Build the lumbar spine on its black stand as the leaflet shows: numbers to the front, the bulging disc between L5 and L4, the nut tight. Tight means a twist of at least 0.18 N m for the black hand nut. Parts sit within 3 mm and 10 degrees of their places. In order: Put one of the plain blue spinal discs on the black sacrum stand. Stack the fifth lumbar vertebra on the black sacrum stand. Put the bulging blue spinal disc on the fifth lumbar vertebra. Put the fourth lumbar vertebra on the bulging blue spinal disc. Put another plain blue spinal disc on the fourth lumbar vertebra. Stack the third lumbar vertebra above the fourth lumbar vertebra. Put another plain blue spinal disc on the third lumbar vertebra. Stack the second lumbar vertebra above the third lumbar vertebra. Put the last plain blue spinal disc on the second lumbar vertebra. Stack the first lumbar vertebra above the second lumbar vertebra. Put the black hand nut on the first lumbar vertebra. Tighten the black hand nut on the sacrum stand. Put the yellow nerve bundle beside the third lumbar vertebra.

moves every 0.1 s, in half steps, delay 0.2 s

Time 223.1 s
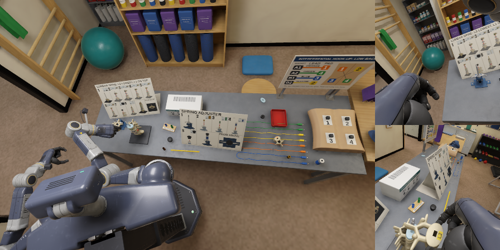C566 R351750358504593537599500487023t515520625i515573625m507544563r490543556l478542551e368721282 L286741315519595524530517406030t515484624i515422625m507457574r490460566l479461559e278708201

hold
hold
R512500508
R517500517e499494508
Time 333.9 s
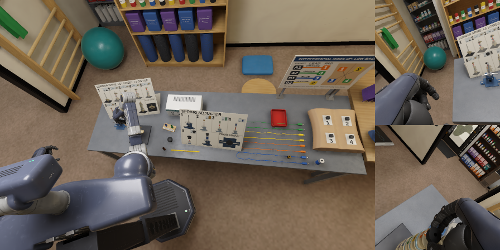C566 R361757372501600500400500495021t514528624i523565625m506563625r490540562l479540556e398735312 L271741318520595524529517406030t515484624i515422625m507457574r490460566l479461559e267696202

R500500498500608500500l500500498
R500500498502608500500r500501497l500501498
R500498498502606500500l500501498
R500500498500606500500
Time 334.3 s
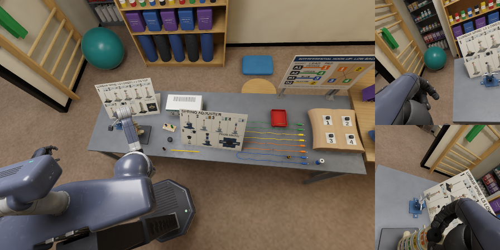C566 R361758372501600499428501570020t514529624i523564625m505563625r490540559l479540553e401744295 L271741318520595524529517406030t515484624i515422625m507457574r490460566l479461559e267696202

R500500500500608500500r499501499l500501499
R500498500502608498500
R500498500502606498500
R500500500500606498500t504515496r500502499e422456517
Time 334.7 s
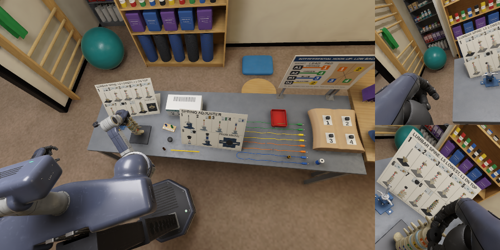C566 R361758372499600499502501600020t514529624i523564625m505563625r490541557l478542551e399744288 L271741318520595524529517406030t515484624i515422625m507457574r490460566l479461559e267696203

R500500500500608498500
R500498500500608498500
R500498500500608500500
R502498502500608500500
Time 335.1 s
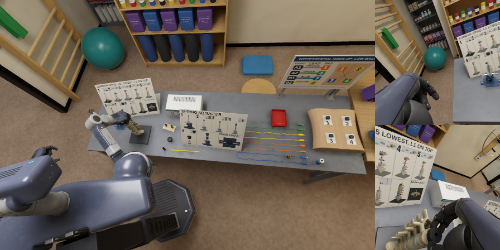C566 R361758372500600500574500567020t514529624i523564625m505563625r490543556l478542551e384736291 L271741318520595524530517406030t515484624i515422625m507457574r490460566l479461559e267696203

R502498502498604498500e442404564
R502498502498590498500e453404557
R502498500500568500500e467420546
R502496500500538500500
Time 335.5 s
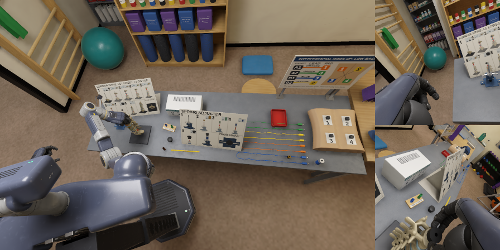C566 R361758372500600500600500493020t514529624i523564625m505563625r490543556l478542551e371719303 L270741318520595524530517406030t515484624i515422625m507457574r490460566l479461559e267696203

hold
hold
hold
Rt503511497i499494498m500495498
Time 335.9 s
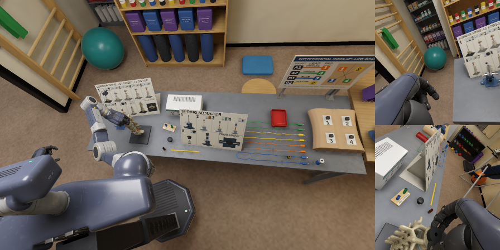C566 R361758372501600500595499470020t514529624i523565625m505563625r490543556l478542551e367708309 L271741318520595524529517406030t515484624i515422625m507457574r490460566l479461559e267696203

R502498502500496502500t501504499i500498499m500498499
R502498500500486500500t500499500i500501500m500501500
R502498500500470500500t500498500i500502500m500502500
R502498500500448500500t500497500i500503500m500503500
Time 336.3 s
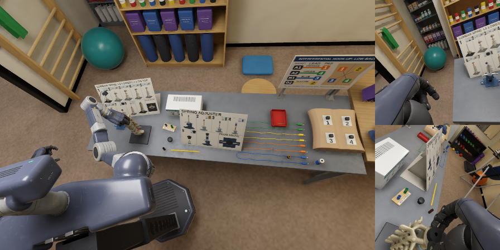C566 R361758372500600500596500472021t514529624i523565625m505564625r490543556l478542551e367709309 L271741318520595524529517406030t515484624i515422625m507457574r490460566l479461559e267696202

R504498499500428500500t500496500i500504500m500504500e506550438
R504500497500412500500i500502500
R503500495500404500500i500501500m500503500r500499502l500499501
R502500498500400500500t500498500i500501500r500498504l501498503
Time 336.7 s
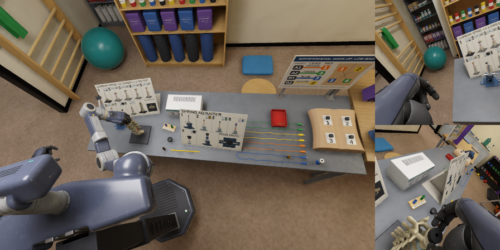C566 R361757372500600500599500516029t514525624i524569625m505568625r490543556l478542551e367716299 L271741318520595524529517406030t515484624i515422625m507457574r490460566l479461559e267696202

R502500500500398500500t501499500m501502500r500497505l501497504
R504500499500400500500r500499506l501499505
R504498497500400500500e560546472
R502498498500400500500i500501500r500500504l500500503
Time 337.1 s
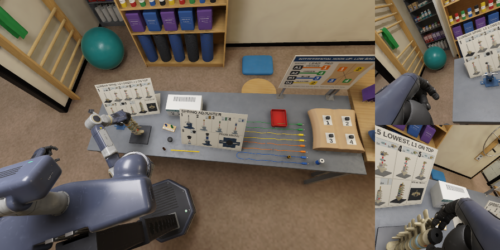C566 R361758372500600500559500581033t515523624i524570625m506571625r490540560l479539555e378732286 L271741318520595524529517406030t515484624i515422625m507457574r490460566l479461559e267696203

R502500498500400500500
R504500499500400500500r500500502l500500502
R504500499500400500500r500500501
R504500499500400502500
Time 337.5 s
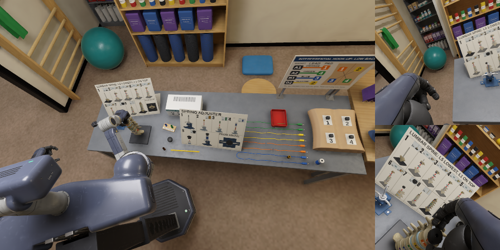C566 R360757372501600500486501599033t515523624i524571625m506571625r490540565l479539558e391741282 L271741318520595524529517406030t515484624i515422625m507457574r490460566l479461559e267696203

R504500499498398502500e494490550
R504500499498398500500
R502500500498400500500
R502500500498400500500
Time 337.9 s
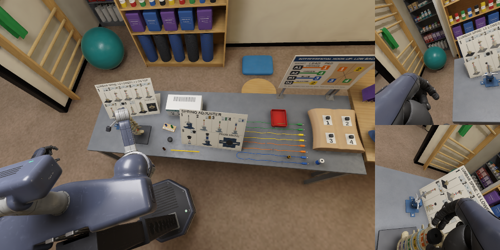C566 R361757372501600500421500561034t515523624i524571625m506571625r490540566l479539559e394742290 L271741318520595524529517406030t515484624i515422625m507457574r490460566l479461559e267696203

R504498499498398502500
R506498499498398502500e493454582
R506498499500404500500
R504498497500424500500
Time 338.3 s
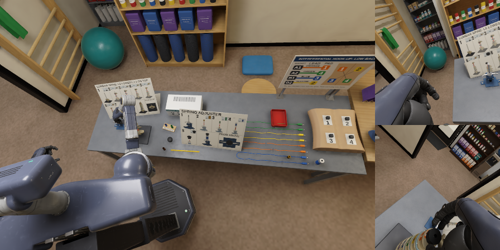C566 R360758372500600500401500488034t515523624i524571625m506571625r490540566l479539559e393735307 L271741318520595524530517406030t515484624i515422625m507457574r490460566l479461559e267696202

R502498498500446500500e518476546
R502498498500462500500e537488540
R506500499498480500500
R506500499
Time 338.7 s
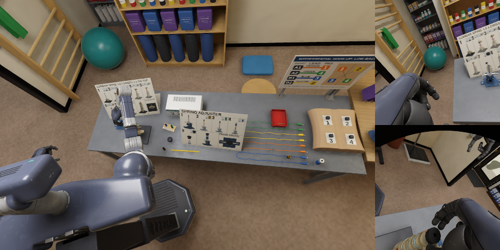C566 R360757372500600500421501439034t515523624i524571625m506571625r490540566l479539559e394727320 L270741318520595524529517406030t515484624i515422625m507457574r490460566l479461559e268696202

hold
hold
hold
hold
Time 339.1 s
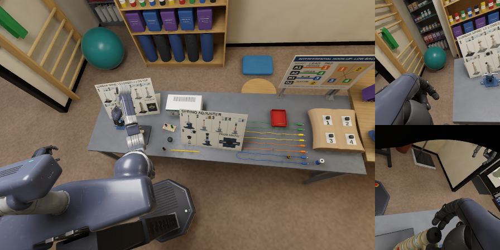C566 R361758372500600500424500435034t515523624i524571625m506571625r490540566l479539559e398727323 L271741318520595524529517406030t515484624i515422625m507457574r490460566l479461559e268696202

hold
R502500498
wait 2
R502498500m500498500
Rt500503500i500496500m500495500
R504498499502502500500m500495500
Rt500503501m500495500
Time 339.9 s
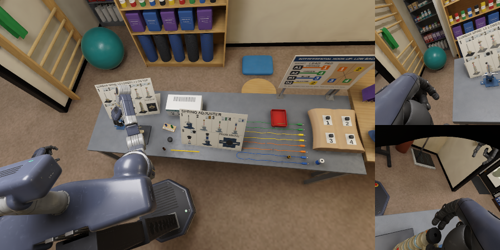C566 R360758372500600500424500435033t515523624i524571625m506571625r490540566l479539559e397727323 L271741318520595524529517406030t515484624i515422625m507457574r490460566l479461559e268696202

Rt500503501i500497501m500495500
Rt500504500i500497500m500495500
Rt500506500i500495500m500495500
R502500498500506500500t500501500i500494500m500500499
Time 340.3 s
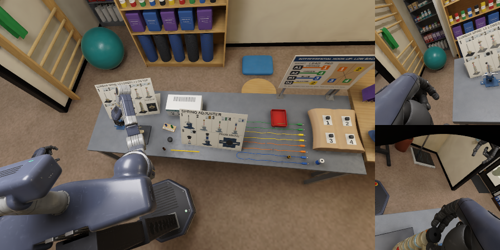C566 R360758372501600500423501436025t515526625i524567625m506565625r490540566l479539559e397727323 L271741318520595524529517406030t515484624i515422625m507457574r490460566l479461559e268696202

R504500497500522500500t500505499i500498500m500497499
R504500499500542502500t501513496i499496498m500495497r500500498l500500498
R504500499500570502500t502518495i499495497m500492497r500500497l501500497
R502500498500592500500t503516495i499494498r500500497
